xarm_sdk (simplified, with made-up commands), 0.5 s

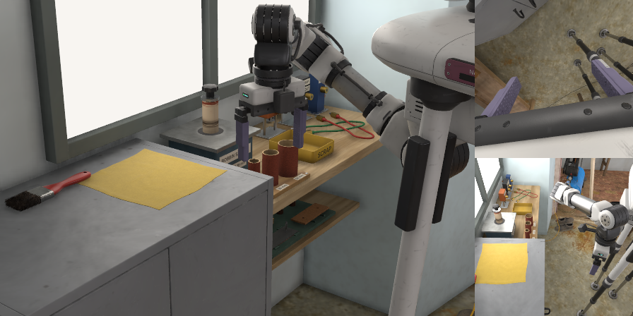R 310 351 337, 0 0 -100, 0 -100 0, 110. Base. Camera -704 1080 815, 78 -50 -37, -54 -84 0
arm.set_servo_cartesian([310.5, 351.2, 336.9, 180.0, -0.1, 0.0])
arm.set_gripper_position(850)
base.move(0.0, 0.0, 0.0)

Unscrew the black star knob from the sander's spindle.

arm.set_servo_cartesian([311.2, 350.9, 336.8, 180.0, 0.0, 0.0])
base.move(119.2, 25.2, -0.1)
